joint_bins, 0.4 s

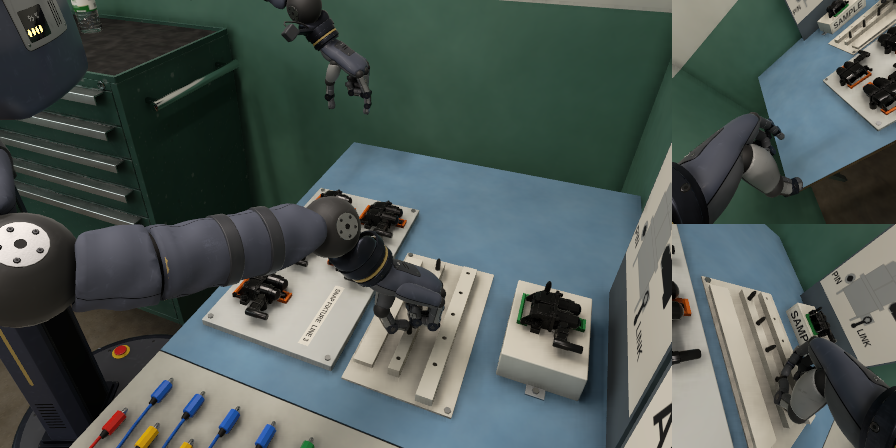R joints 47 40 -67 78 30 -47 34, 638 -258 13, 7 -16 -98, 97 22 3, 0, tips 17 36 106, 19 54 108, 7 44 67, -10 40 60, -21 39 54. L joints 86 63 -110 98 70 -31 22, 567 298 122, 1 0 -100, -91 42 -1, 45, tips 15 -6 124, 15 -87 125, 6 -44 74, -10 -40 66, -22 -39 60. Torso joints 769. Base. Camera 533 -740 552, 0 81 -59, 100 -1 -2

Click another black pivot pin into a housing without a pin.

138 136 126 160 131 101 139 0 130 138 121 131 118 120 128 129 126 128 129 126 128 129 126 128 128 128 128 128 128 128 118 128 128 128 128 128 128 128 128 128 128 128 128 128 128 128 128 128 128 128
